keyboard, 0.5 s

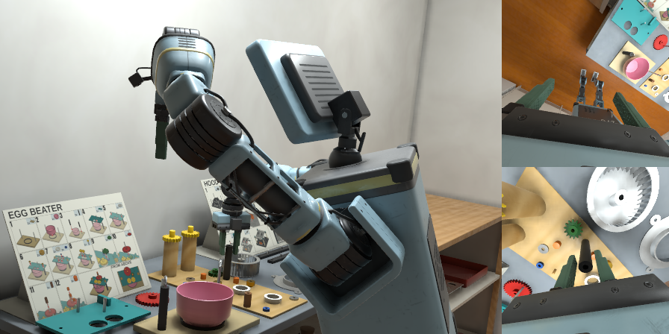R -12 623 2175, 0 100 0, 91 0 42, 34. L -139 211 1436, 0 100 0, 26 0 97, 110. Base. Camera 1544, 1 16 99, 100 -9 0

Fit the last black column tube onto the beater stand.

R> s1 x34
